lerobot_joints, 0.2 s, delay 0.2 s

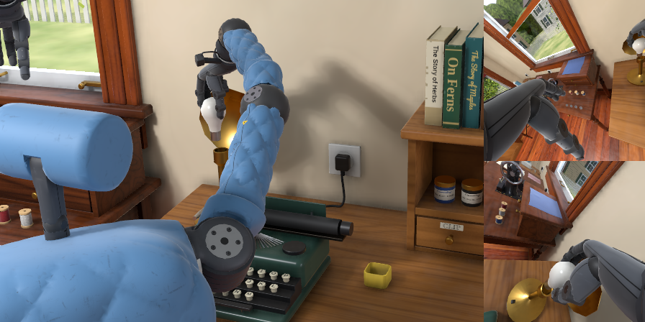R joints -37 143 46 41 132 -66 -14, 723 -440 307, -1 1 -100, 99 15 0, 52, tips 17 13 124, 27 82 125, 6 82 124, -13 42 57. L joints 161 -2 -85 48 -78 106 -128, 498 -12 534, 0 0 -100, -100 0 0, 96, tips 17 13 122, 29 -106 123, 6 -107 125, -18 -107 121. Torso joints 189. Camera -1012 70 911, 88 -29 -38, -34 -94 -6
{"right_j1.pos": -36.5, "right_j2.pos": 143.4, "right_j3.pos": 45.9, "right_j4.pos": 41.0, "right_j5.pos": 131.8, "right_j6.pos": -66.2, "right_j7.pos": -13.6, "right_grip.pos": 54, "right_thumb_x.pos": 16.9, "right_thumb_y.pos": 13.4, "right_thumb_z.pos": 123.6, "right_index_x.pos": 26.7, "right_index_y.pos": 81.6, "right_index_z.pos": 124.7, "right_middle_x.pos": 5.6, "right_middle_y.pos": 81.9, "right_middle_z.pos": 124.3, "right_ring_x.pos": -13.5, "right_ring_y.pos": 42.0, "right_ring_z.pos": 57.0, "left_j1.pos": 160.7, "left_j2.pos": -1.6, "left_j3.pos": -84.6, "left_j4.pos": 47.8, "left_j5.pos": -78.3, "left_j6.pos": 106.5, "left_j7.pos": -128.0, "left_grip.pos": 100, "left_thumb_x.pos": 16.9, "left_thumb_y.pos": 12.6, "left_thumb_z.pos": 122.0, "left_index_x.pos": 29.1, "left_index_y.pos": -106.0, "left_index_z.pos": 123.5, "left_middle_x.pos": 5.6, "left_middle_y.pos": -106.9, "left_middle_z.pos": 124.6, "left_ring_x.pos": -18.0, "left_ring_y.pos": -107.0, "left_ring_z.pos": 121.0, "t1.pos": 188.5}

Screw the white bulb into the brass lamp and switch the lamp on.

{"right_j1.pos": -45.9, "right_j2.pos": 145.7, "right_j3.pos": 66.4, "right_j4.pos": 29.7, "right_j5.pos": 117.7, "right_j6.pos": -72.6, "right_j7.pos": -16.4, "right_grip.pos": 39, "right_thumb_x.pos": 17.9, "right_thumb_y.pos": 29.3, "right_thumb_z.pos": 121.6, "right_index_x.pos": 25.8, "right_index_y.pos": 73.3, "right_index_z.pos": 123.9, "right_middle_x.pos": 5.6, "right_middle_y.pos": 73.3, "right_middle_z.pos": 122.7, "right_ring_x.pos": -13.3, "right_ring_y.pos": 41.7, "right_ring_z.pos": 57.1, "left_j1.pos": 160.7, "left_j2.pos": -1.7, "left_j3.pos": -84.6, "left_j4.pos": 47.7, "left_j5.pos": -78.3, "left_j6.pos": 106.5, "left_j7.pos": -128.0, "left_grip.pos": 100, "left_thumb_x.pos": 16.9, "left_thumb_y.pos": 12.6, "left_thumb_z.pos": 122.0, "left_index_x.pos": 29.1, "left_index_y.pos": -106.0, "left_index_z.pos": 123.5, "left_middle_x.pos": 5.6, "left_middle_y.pos": -106.9, "left_middle_z.pos": 124.6, "left_ring_x.pos": -18.0, "left_ring_y.pos": -107.0, "left_ring_z.pos": 121.0, "t1.pos": 188.4}
